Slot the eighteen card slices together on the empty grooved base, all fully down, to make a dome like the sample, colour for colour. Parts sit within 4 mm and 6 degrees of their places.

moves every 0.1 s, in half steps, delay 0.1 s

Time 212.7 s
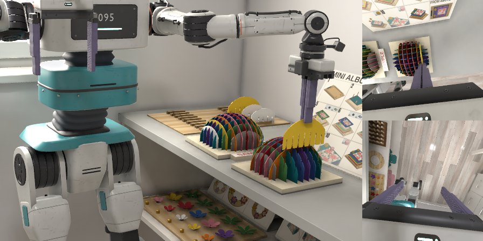C514 R437563607500600500417500444128e367516588 L593600649500600500552500414002e518537655

L500552500
L500550500e500516500
L500544500
L500532500
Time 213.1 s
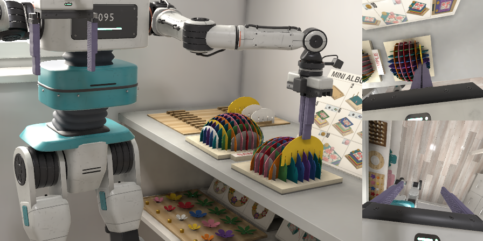C514 R437563607500600500417500444128e367516588 L593611649500600500552500414002e518543655

L500524500
L500512500
hold
hold
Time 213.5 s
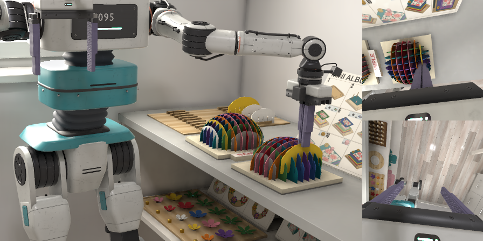C514 R437563607500600500417500444128e367516588 L593615649500600500552500414002e518545655

L500500500500502500510
L500500500500502500508
hold
hold
hold
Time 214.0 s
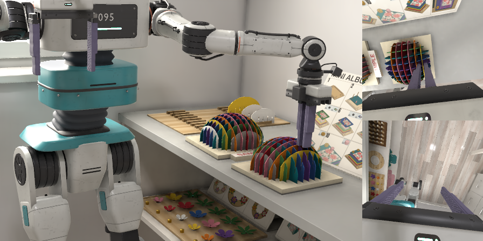C514 R437563607500600500417500444128e367516588 L593615649500600500551500414012e518545655

hold
hold
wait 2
L500474503
L498450513500500500509
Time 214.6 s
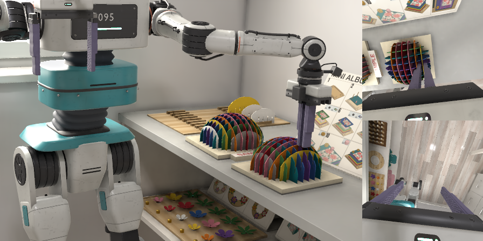C514 R437563607500600500417500444128e367516588 L593615649500600500551500414009e518545655

L494454544
L490472575
L487488594
L487496606e504496502
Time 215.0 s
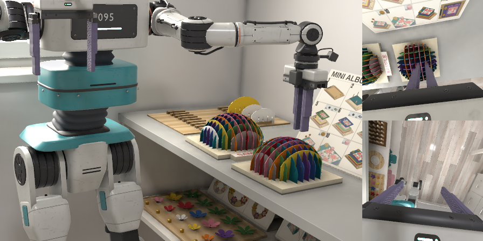C514 R437563607500600500417500444128e367516588 L592606661501600499551499414018e517542654

L487502609
L487502609
L485502610
L485500610
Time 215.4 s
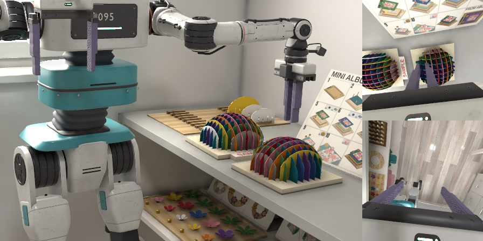C514 R437563607500600500417500444128e367516588 L589606685501600499551499414018e519542655

L485500607
L485500607501502501500e544500524
L487500609e550498530
L487502609e557498537
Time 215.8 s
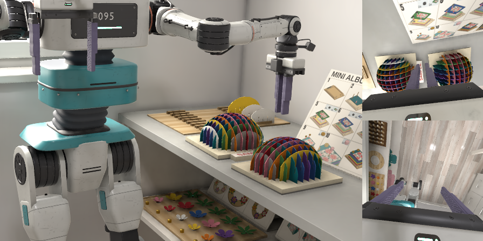C514 R437563607500600500417500444128e367516588 L586606709501600499550499413018e528543659

L487502609
L485500607
L487498609503500500500
L485502610
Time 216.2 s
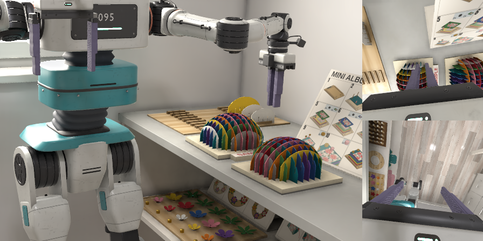C514 R437563607500600500417500444128e367516588 L583606734500600499550499413018e542542669

L485502607
L485502607501502501500
L487504609
L487508609
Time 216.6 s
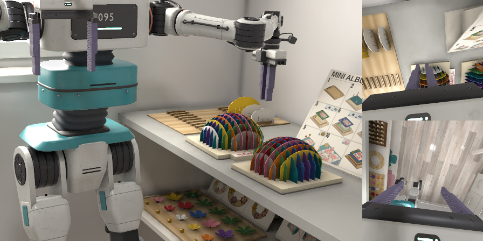C514 R437563607500600500417500444128e367516588 L580606758500600499549500413018e555543685

L487510606501500499500
L487512606
L488514607
L488516607
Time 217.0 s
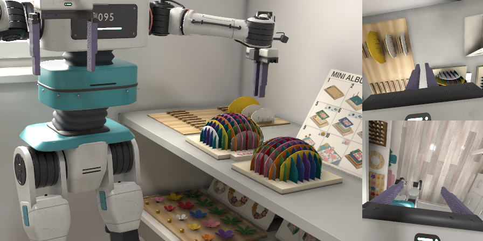C514 R437563607500600500417500444128e367516588 L577609782500600499549499413018e564544706

L487516606501502499500
L485516607
L485516607
L487518606
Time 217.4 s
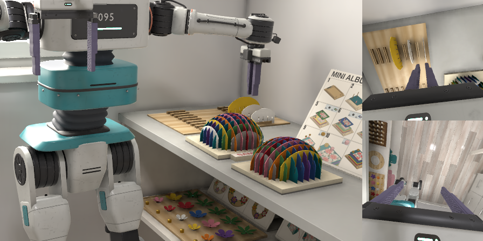C514 R437563607500600500417500444128e367516588 L574612806500600499548499412018e567544729

L488518604
L488518599
L490514578
L496508551
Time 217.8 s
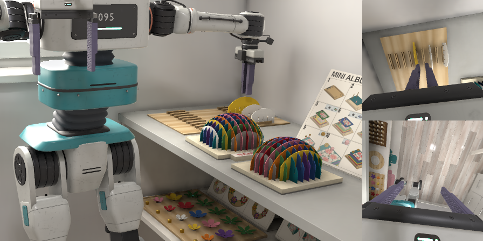C514 R437563607500600500417500444128e367516588 L572616829500600499548499412018e562543753

L499504525
hold
hold
hold
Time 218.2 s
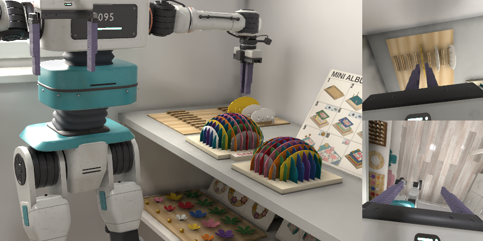C514 R437563607500600500417500444128e367516588 L571617833500600500548499412018e560542760

hold
L500514500
L500528500
L500526500
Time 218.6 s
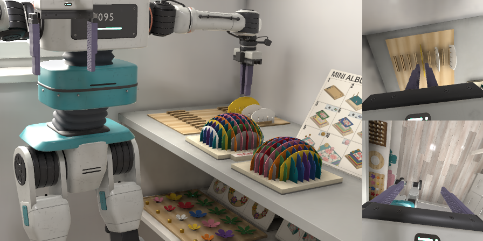C514 R437563607500600500417500444128e367516588 L571619833500600500548500412018e560542760

L501518499
L501510499
hold
hold
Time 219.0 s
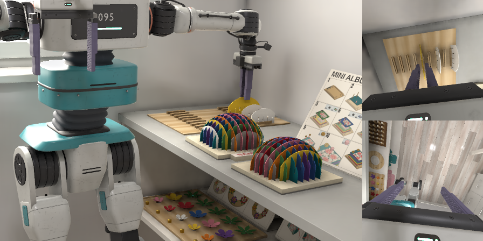C514 R437563607500600500417500444128e367516588 L572623833500600500548500412018e559542760

hold
L500500500500502500482
hold
hold
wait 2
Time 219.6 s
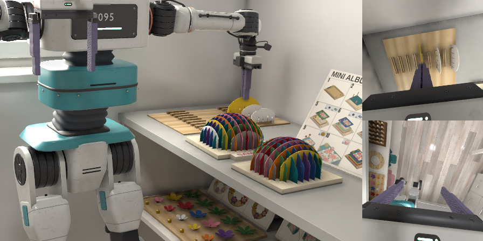C514 R437563607500600500417500444128e367516588 L572623833500600500548500412002e559542760

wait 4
Le500488503
Le500480506
Re499498501 Le498478504
hold
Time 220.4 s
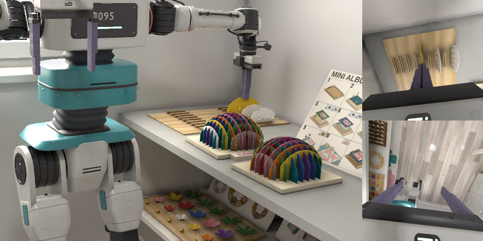C514 R437563607500600500417500444128e367516588 L572623833500600500548500412002e559540761

Re500502500 Le498484504
hold
Le494484505
L499500499e496480507
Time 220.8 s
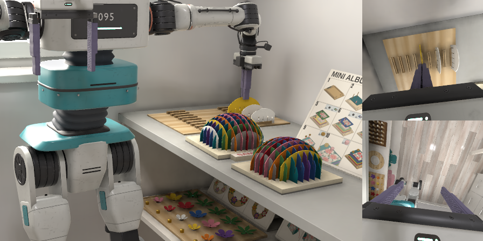C514 R437563607500600500417500444128e367516588 L572623833501600500548500412002e559537762

Le496480507
hold
Le496486507
L500502500
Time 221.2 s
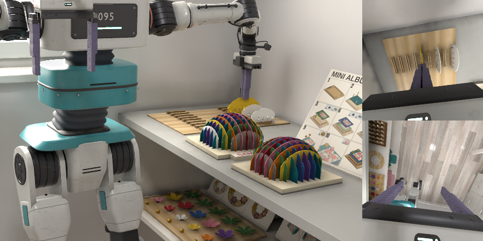C514 R437563607500600500417500444128e367516588 L571623833501600500548500412002e558533763

Le494484505
Le493482510
Le493484510
Le493484510
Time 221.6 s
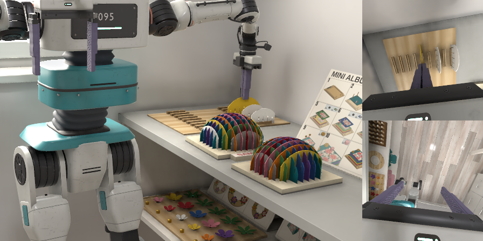C514 R437563607500600500417500444128e367516588 L571622833501600500548500412002e557529764

L501502499499500501500e491484508
Le491486508
Le490484510
Le490486510
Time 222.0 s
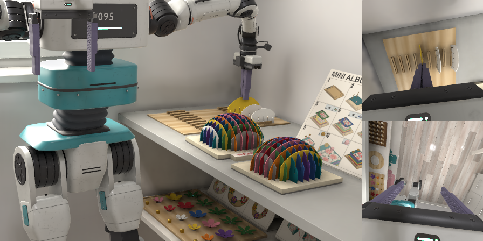C514 R437563607500600500417500444128e367516588 L571622833500600500548500412002e555526766

Le488484511
Le488484511
L501480499
L501450499
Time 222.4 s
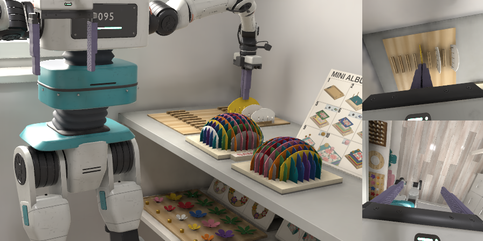C514 R437563607500600500417500444128e367516588 L571622833500600500548500412002e553522769

L503422494e493452484
L505408485e491438473
L515412464
L525426441
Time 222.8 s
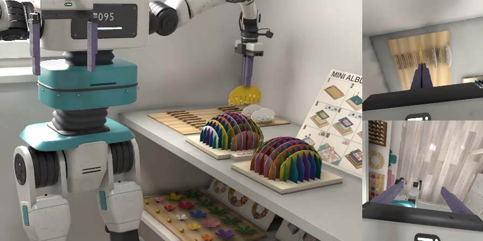C514 R437563607500600500417500444128e367516588 L572607832500600500548500412002e551512765

L534446422
L538462409e504452431
L537476402e501458428
L533482401500498500500e500464426
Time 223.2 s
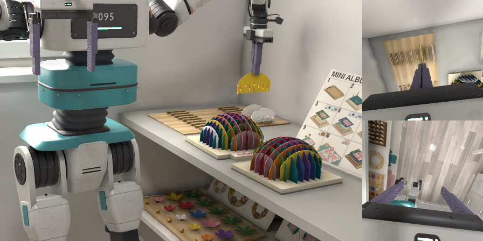C514 R437563607500600500417500444128e367516588 L579594815500600500548500412002e552499751

L525488398e495468425
L519490394e493472425
L512492393e490474422
L508494394497498500500e486478423
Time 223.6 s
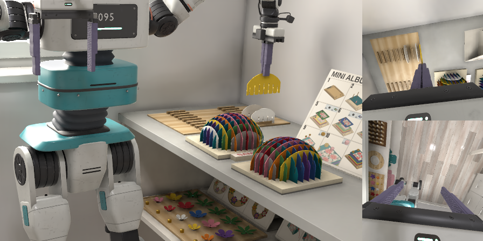C514 R437563607500600500417500444128e367516588 L585591792500600501549501413002e551492733

L502496394e480480423
L498496392e476484421
L495498392e471486423
L492500392e467490424
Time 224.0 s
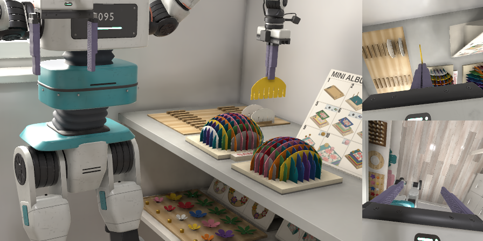C514 R437563607500600500417500444128e367516588 L585590768501600501549500413002e546487714

L492500392e463492425
L492500392499498501500e460496428
L491500394
L491500394
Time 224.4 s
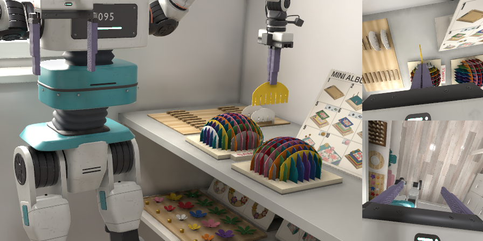C514 R437563607500600500417500444128e367516588 L583591744500600501550500413002e538485697

L491500394
L492500392e451508442
L491500394e449508449
L492498395499498499500e449514449
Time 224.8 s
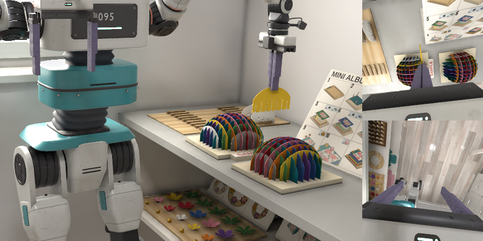C514 R437563607500600500417500444128e367516588 L581591720500600501550500414002e527488681

L494500394e449518452
L492500392e453520459
L491500394499500501500e457520463
L492500398e461520468
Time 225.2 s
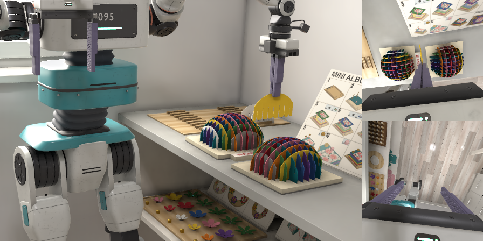C514 R437563607500600500417500444128e367516588 L579591696501600501551500414002e515492670

L493500416e472510482
L495500439e486496500
L498498466e494490505
L500500489
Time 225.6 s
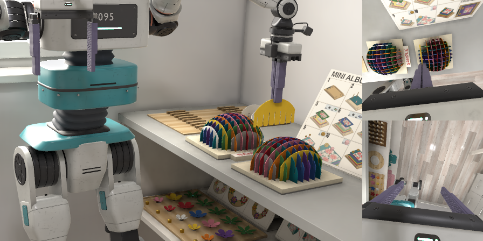C514 R437563607500600500417500444128e367516588 L577591677500600501551501414002e508494666

hold
hold
L501518501
L504538502
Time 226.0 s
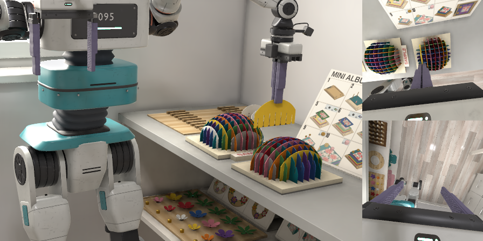C514 R437563607500600500417500444128e367516588 L577591676500600500551500414002e508494666

L503550500500498500500
L501552501e519518494
L499554501e520516498
L500552500
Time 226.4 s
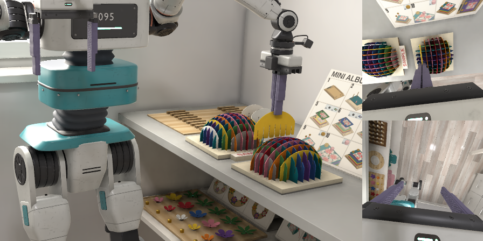C514 R437563607500600500417500444128e367516588 L577601676500600500552500414002e512498665

L500548500
L500542500
L500532500
L500524500
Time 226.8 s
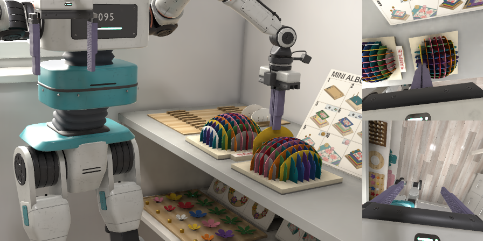C514 R437563607500600500417500444128e367516588 L577612676500600500552500414002e516503663

L500512500
hold
hold
hold
hold
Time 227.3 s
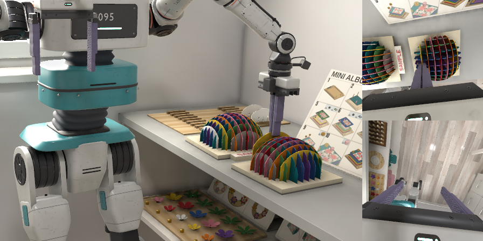C514 R437563607500600500417500444128e367516588 L577615676500600500552500414002e517504663

L500500500500500500510
L500500500500500500508
hold
hold
hold
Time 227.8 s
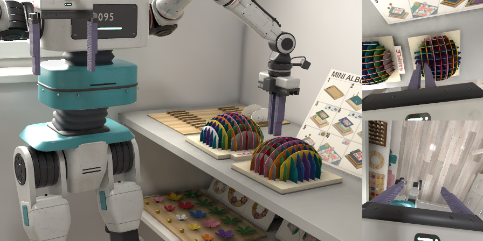C514 R437563607500600500417500444128e367516588 L577615676500600500552500414009e517504663

hold
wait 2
L500474503
L501452510500500500507e488470511
L503456538
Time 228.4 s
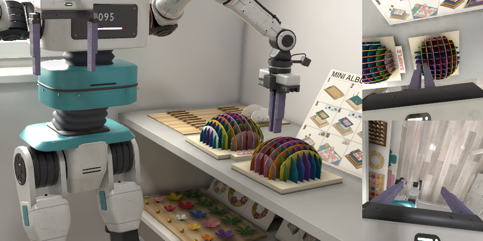C514 R438563607500600500417500444128e367516588 L577611677500600500552500414009e516503663

L505474572
L505488594
L505496602500502500500e545476543
L506500606e551478548
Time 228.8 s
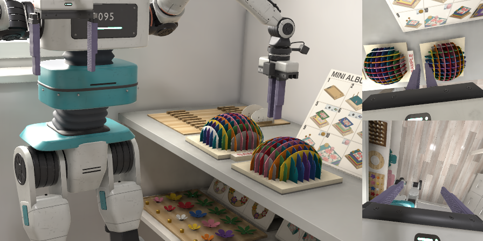C514 R437563607500600500417500444128e367516588 L579606693500600500552499414016e520497669

L508500605e552484553
L506502606e551488554
L505500605501502501500e549490558
L505500605e549492561
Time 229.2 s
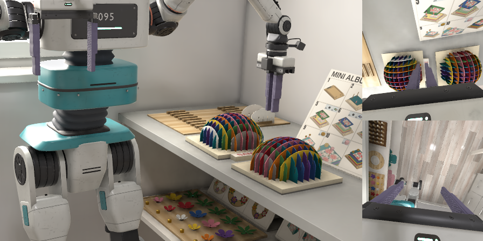C514 R437563607500600500417500444128e367516588 L580606717500600499551499414016e531492681

L508500605e546496564
L508500605501500499500e543498566
L506500606e542502568
L506500606501502499500e539506571
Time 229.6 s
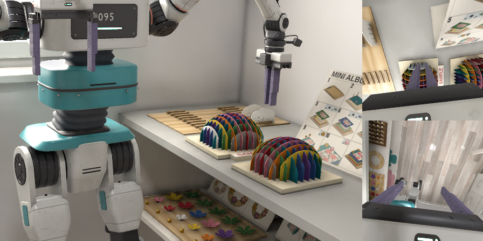C514 R437563607500600500417500444128e367516588 L582606741500600499550499413016e542491696

L508502605e534510572
L508502605e533514573
L508504605e529518575
L506510606e527524576
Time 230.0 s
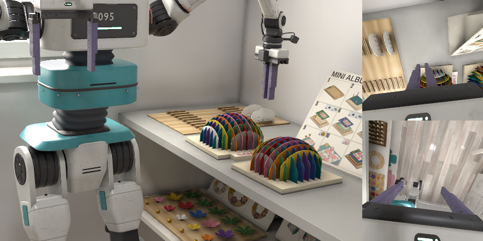C514 R437563607500600500417500444128e367516588 L584606764500600499549499413016e551493712

L507518604501502499500e526530577
L507528601e523536580
L507536598e520546580
L507544592e517552577
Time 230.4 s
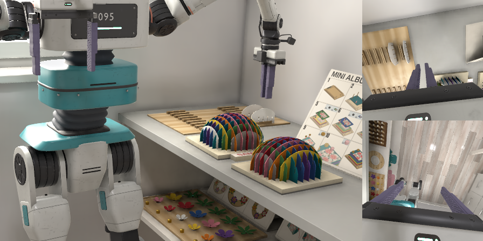C514 R437563607500600500417500444128e367516588 L585611787500600499548499412016e557500731

L507548584e513556573
L505542564501502499500e505544555
L503530541
L504514519
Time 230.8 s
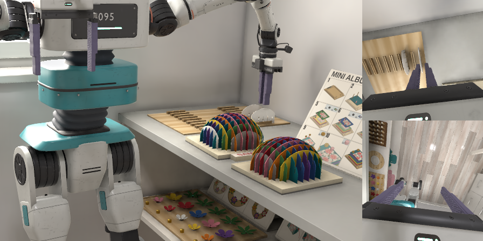C514 R437563607500600500417500444128e367516588 L586621804500600499547499412016e559511746

hold
hold
hold
hold
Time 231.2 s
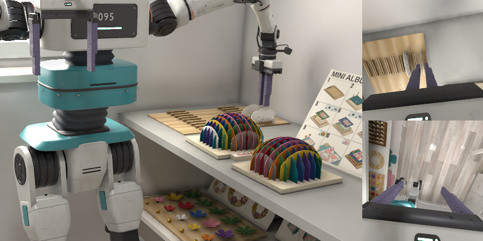C514 R437563607500600500417500444128e367516588 L587622805500600500548500412016e560513749

hold
L503512503
L503526503
L501528501
L501520501500498500500
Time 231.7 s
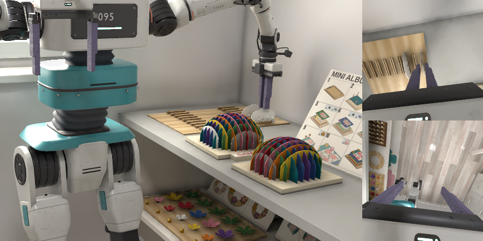C514 R437563607500600500417500444128e367516588 L587625806500600500548499412016e560515750

hold
L501502499
hold
hold
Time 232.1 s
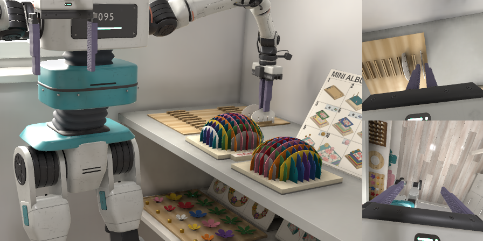C514 R437563607500600500417500444128e367516588 L587627806500600500548500412016e560517750

L500500500500500500484
hold
hold
hold
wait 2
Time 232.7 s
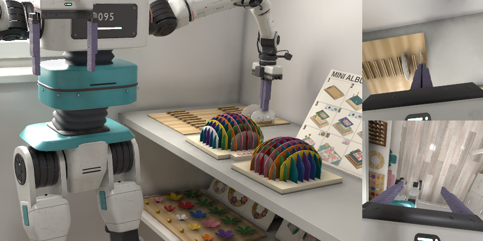C514 R437563607500600500417500444128e367516588 L587627806500600500548500412002e560517750

hold
hold
L500472500
L500440500
L500414500e492458474
